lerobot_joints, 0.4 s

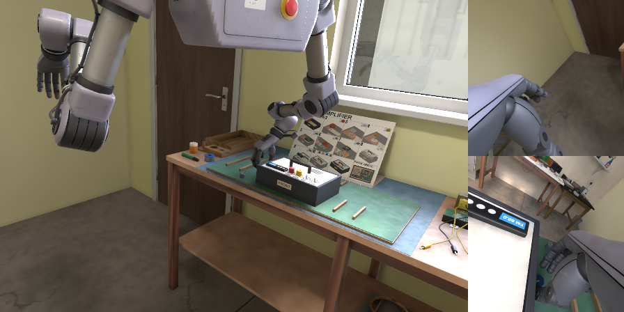R joints 4 30 69 69 -81 -100, 359 -408 51, -1 0 -100, 14 99 0, 31, tips 15 24 124, 22 70 126, 5 70 125, -11 40 66, -27 38 59. L joints 3 19 133 15 -97 13, 440 320 353, 0 0 -100, -100 0 0, 96, tips 15 12 123, 26 -105 124, 5 -106 125, -16 -106 122, -40 -102 103. Torso joints 656. Base. Camera -635 444 536, 77 -54 -32, -55 -83 7
{"right_j1.pos": 4.4, "right_j2.pos": 30.3, "right_j3.pos": 68.9, "right_j4.pos": 68.7, "right_j5.pos": -81.1, "right_j6.pos": -100.5, "right_grip.pos": 32, "right_thumb_x.pos": 14.9, "right_thumb_y.pos": 23.9, "right_thumb_z.pos": 124.3, "right_index_x.pos": 22.5, "right_index_y.pos": 69.6, "right_index_z.pos": 125.5, "right_middle_x.pos": 5.0, "right_middle_y.pos": 69.5, "right_middle_z.pos": 125.5, "right_ring_x.pos": -11.3, "right_ring_y.pos": 40.2, "right_ring_z.pos": 66.0, "right_little_x.pos": -27.1, "right_little_y.pos": 37.7, "right_little_z.pos": 59.4, "left_j1.pos": 2.7, "left_j2.pos": 18.7, "left_j3.pos": 132.6, "left_j4.pos": 15.4, "left_j5.pos": -96.7, "left_j6.pos": 12.6, "left_grip.pos": 100, "left_thumb_x.pos": 15.0, "left_thumb_y.pos": 12.0, "left_thumb_z.pos": 123.1, "left_index_x.pos": 25.9, "left_index_y.pos": -105.5, "left_index_z.pos": 124.4, "left_middle_x.pos": 5.0, "left_middle_y.pos": -106.2, "left_middle_z.pos": 125.3, "left_ring_x.pos": -16.1, "left_ring_y.pos": -106.3, "left_ring_z.pos": 121.7, "left_little_x.pos": -39.7, "left_little_y.pos": -102.0, "left_little_z.pos": 103.2, "t1.pos": 655.6, "forward.pos": 0.0, "left.pos": 0.0, "turn_left.pos": 0.0}

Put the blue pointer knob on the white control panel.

{"right_j1.pos": 7.2, "right_j2.pos": 28.2, "right_j3.pos": 61.7, "right_j4.pos": 66.9, "right_j5.pos": -79.6, "right_j6.pos": -105.1, "right_grip.pos": 32, "right_thumb_x.pos": 14.5, "right_thumb_y.pos": 23.8, "right_thumb_z.pos": 124.3, "right_index_x.pos": 22.6, "right_index_y.pos": 69.1, "right_index_z.pos": 125.5, "right_middle_x.pos": 5.0, "right_middle_y.pos": 69.6, "right_middle_z.pos": 125.5, "right_ring_x.pos": -11.4, "right_ring_y.pos": 40.2, "right_ring_z.pos": 66.1, "right_little_x.pos": -27.1, "right_little_y.pos": 37.7, "right_little_z.pos": 59.5, "left_j1.pos": 2.7, "left_j2.pos": 18.8, "left_j3.pos": 132.6, "left_j4.pos": 15.5, "left_j5.pos": -96.7, "left_j6.pos": 12.7, "left_grip.pos": 100, "left_thumb_x.pos": 15.0, "left_thumb_y.pos": 12.0, "left_thumb_z.pos": 123.1, "left_index_x.pos": 25.9, "left_index_y.pos": -105.4, "left_index_z.pos": 124.4, "left_middle_x.pos": 5.0, "left_middle_y.pos": -106.2, "left_middle_z.pos": 125.3, "left_ring_x.pos": -16.1, "left_ring_y.pos": -106.3, "left_ring_z.pos": 121.7, "left_little_x.pos": -39.7, "left_little_y.pos": -102.0, "left_little_z.pos": 103.2, "t1.pos": 655.6, "forward.pos": 0.0, "left.pos": -0.1, "turn_left.pos": 0.0}
